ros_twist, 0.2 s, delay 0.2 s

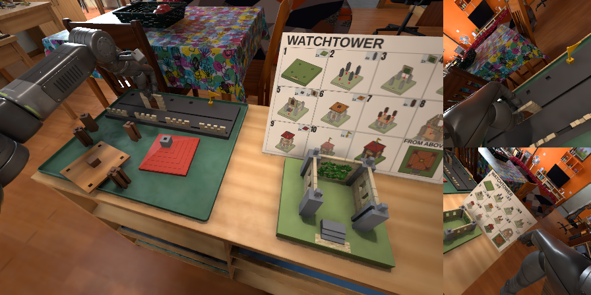R 429 -431 307, 0 0 -100, 98 22 0, 96, tips 15 -12 123, 21 106 124, 4 106 125, -13 107 122, -28 104 102. L 758 367 77, 0 1 -100, -99 13 0, 1, tips 15 -38 124, 24 -54 126, 6 -54 125, -10 -40 63, -21 -39 57. Base. Camera 252 16 418, 65 16 -75, 17 -98 -6

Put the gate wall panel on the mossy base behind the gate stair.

right_twist: {linear: {x: 0.000, y: 0.000, z: 0.000}, angular: {x: 0.00, y: 0.00, z: 0.00}}
right_gripper: {position: 0.096}
right_thumb: {thumb_x: 0.000, thumb_y: 0.000, thumb_z: 0.000}
right_index: {index_x: 0.000, index_y: 0.000, index_z: 0.000}
right_middle: {middle_x: 0.000, middle_y: 0.000, middle_z: 0.000}
right_ring: {ring_x: 0.000, ring_y: 0.000, ring_z: 0.000}
right_little: {little_x: 0.000, little_y: 0.000, little_z: 0.000}
left_twist: {linear: {x: 0.001, y: -0.002, z: 0.053}, angular: {x: 0.00, y: 0.00, z: 0.00}}
left_gripper: {position: 0.000}
left_thumb: {thumb_x: 0.000, thumb_y: 0.000, thumb_z: 0.000}
left_index: {index_x: 0.000, index_y: 0.000, index_z: 0.000}
left_middle: {middle_x: 0.000, middle_y: 0.000, middle_z: 0.000}
left_ring: {ring_x: 0.001, ring_y: 0.001, ring_z: -0.013}
left_little: {little_x: 0.000, little_y: 0.000, little_z: 0.000}
cmd_vel: {linear: {x: 0.000, y: 0.000}, angular: {z: 0.00}}
